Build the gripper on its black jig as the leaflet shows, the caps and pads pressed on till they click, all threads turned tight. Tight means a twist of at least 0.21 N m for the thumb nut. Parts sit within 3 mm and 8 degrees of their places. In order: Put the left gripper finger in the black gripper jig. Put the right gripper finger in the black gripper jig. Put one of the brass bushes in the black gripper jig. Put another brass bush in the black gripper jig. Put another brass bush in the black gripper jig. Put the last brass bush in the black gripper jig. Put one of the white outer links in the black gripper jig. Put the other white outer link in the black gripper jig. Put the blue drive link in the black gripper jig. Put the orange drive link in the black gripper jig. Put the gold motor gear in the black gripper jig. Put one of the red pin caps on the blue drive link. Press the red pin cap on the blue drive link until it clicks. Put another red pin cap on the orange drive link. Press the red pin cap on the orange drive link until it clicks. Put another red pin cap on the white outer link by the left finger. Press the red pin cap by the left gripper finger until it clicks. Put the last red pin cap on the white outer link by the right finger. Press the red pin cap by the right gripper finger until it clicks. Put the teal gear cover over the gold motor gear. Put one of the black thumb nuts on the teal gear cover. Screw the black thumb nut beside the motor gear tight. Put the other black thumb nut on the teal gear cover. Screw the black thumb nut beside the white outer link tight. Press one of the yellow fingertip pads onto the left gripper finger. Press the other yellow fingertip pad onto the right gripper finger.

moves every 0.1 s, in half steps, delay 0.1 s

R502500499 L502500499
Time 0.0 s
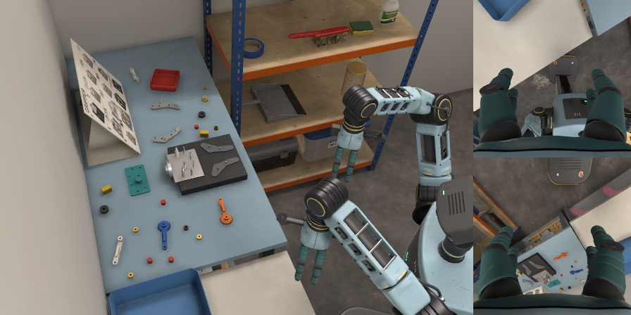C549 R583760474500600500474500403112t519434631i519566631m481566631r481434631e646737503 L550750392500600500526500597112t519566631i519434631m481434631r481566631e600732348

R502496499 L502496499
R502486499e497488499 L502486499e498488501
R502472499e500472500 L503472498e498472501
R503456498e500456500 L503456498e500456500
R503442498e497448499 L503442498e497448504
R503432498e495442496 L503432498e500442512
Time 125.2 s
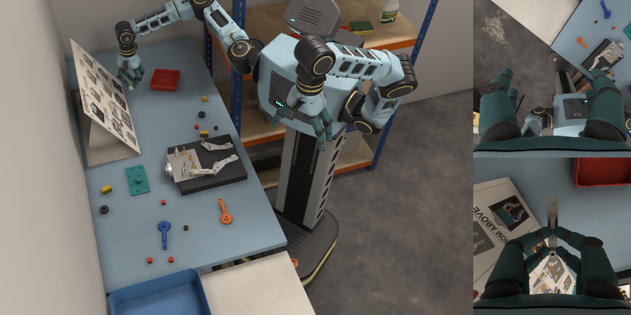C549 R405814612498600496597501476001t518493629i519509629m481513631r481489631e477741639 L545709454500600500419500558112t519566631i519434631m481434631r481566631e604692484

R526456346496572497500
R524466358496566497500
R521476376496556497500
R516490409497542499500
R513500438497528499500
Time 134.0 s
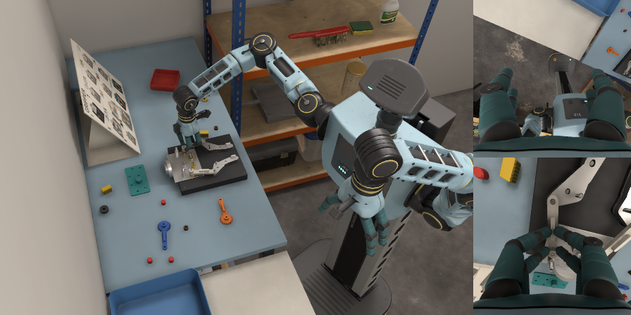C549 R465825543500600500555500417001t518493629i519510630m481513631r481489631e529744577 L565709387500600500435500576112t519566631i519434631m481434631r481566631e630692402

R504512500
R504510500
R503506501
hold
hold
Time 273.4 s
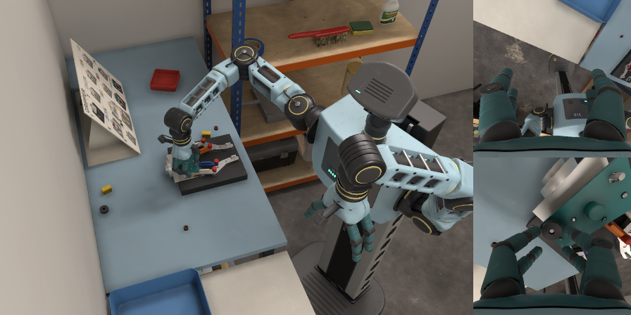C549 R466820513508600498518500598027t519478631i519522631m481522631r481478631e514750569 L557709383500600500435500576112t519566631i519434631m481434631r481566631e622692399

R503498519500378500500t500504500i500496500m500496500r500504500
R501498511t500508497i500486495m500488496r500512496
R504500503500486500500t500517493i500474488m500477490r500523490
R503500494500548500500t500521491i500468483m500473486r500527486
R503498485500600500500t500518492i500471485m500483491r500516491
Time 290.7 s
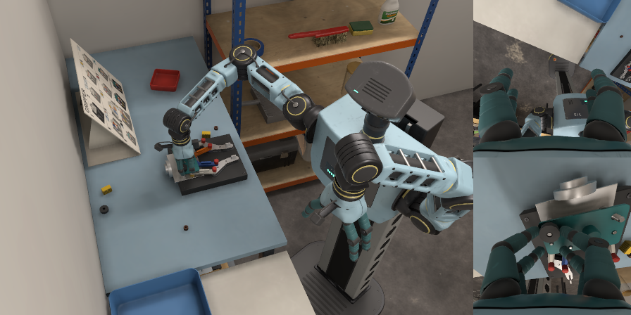C549 R466821515508600503475499597028t518475631i519519632m481518631r481481631e514750569 L557710383500600500435500576112t519566631i519434631m481434631r481566631e622692399

Ri500499499m500495500r500505500
R501500502500492500500m500495500r500505500
Rm500495500r500505500
Rm500495500r500505500
Rm500495500r500505500
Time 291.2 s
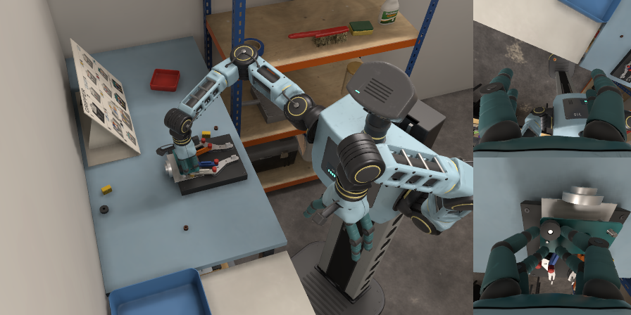C549 R466821516508600504460500592029t518475631i519519631m481511631r481488631e514750568 L557709383500600500435500576112t519566631i519434631m481434631r481566631e622692399

Rm500495500r500505500
Ri500499500m500495500r500505500
Rt500502500i500495499m500496499r500503499
R502498499t500510498i500484495m500486493r500513493
Rt500518494i500473487m500476484r500524484
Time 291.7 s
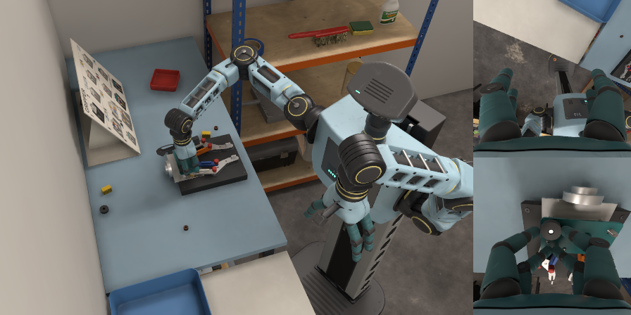C549 R466821516508600504460499592027t518476631i519519631m481506631r481493631e514750568 L557709383500600500435500576112t519566631i519434631m481434631r481566631e622692399

R501496497t500521491i500467481m500470477r500530478
R501496497499498498500m500471478r500529479
Rt500520492i500466481m500469478r500530479
hold
hold
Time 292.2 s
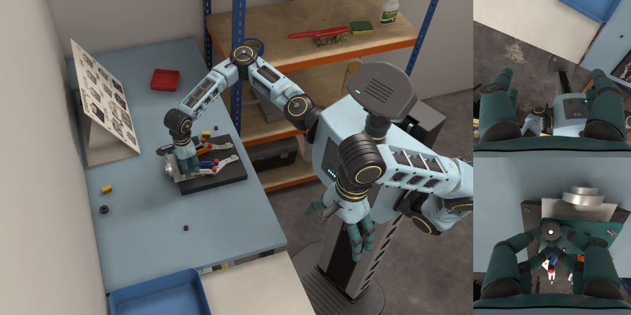C549 R466821516509600504460500592021t518479630i519517631m481505630r481495630e513750568 L557709383500600500435500576112t519566631i519434631m481434631r481566631e622692399

R503494494499518503500
R503494489497536504500
R504494486497556504500
R505494484498568501500
R504494482498578501500
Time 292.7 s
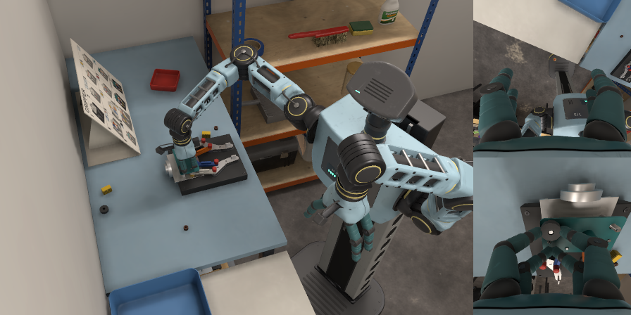C549 R466821515508600502478500598021t518480630i519517631m481505630r481495630e513750568 L557709384500600500435500576112t519566631i519434631m481434631r481566631e622692399

R502494483498582501500
R499494482498584501500e499506503
R499494482498584501500e501508502
R497494483498584501500
R498496485498580501500
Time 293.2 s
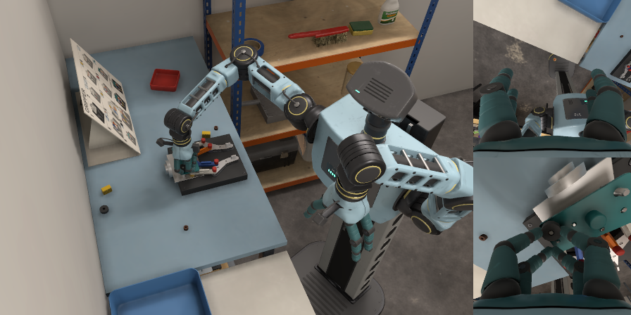C549 R466821513508600497533500595021t517480630i519518631m481505630r481495630e514751568 L557709383500600500435500576112t519566631i519434631m481434631r481566631e622692398

R499496487498566501500
R504498500500484500500
hold
hold
hold
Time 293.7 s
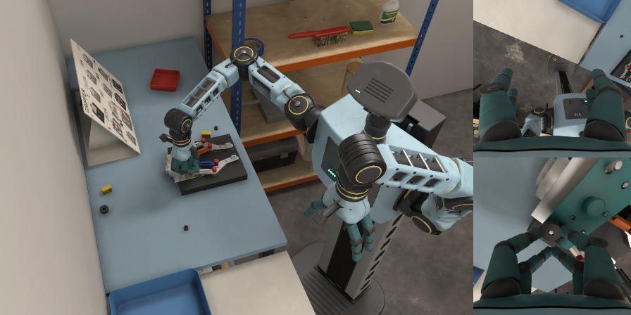C549 R466821512508600497544500590021t517480630i519518631m481505630r481495630e513751568 L557709383500600500435500576112t519566631i519434631m481434631r481566631e622692399

hold
R502498499500502500500i499465479
hold
Ri499464479
Ri499465480
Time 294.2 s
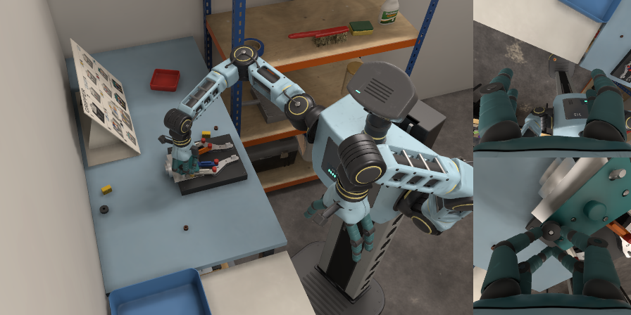C549 R466821512508600497542499591021t518480629i519518631m481505630r481495630e513751568 L557709383500600500435500576112t519566631i519434631m481434631r481566631e622692399

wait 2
Rm500470479
Rm500471479r500529479
Rt501515495i500471485m500477484r500523484
R502498499498498501500t500506498i500488496m500492495r500507495
R502496499t500499500i500501500m500504500r500496500
Rt500497500i500503500m500507500r500493500
R502496499498496501500t501497501i500499499m500501501r500498501
R504498503500478500500i500498499m500500501r500499501
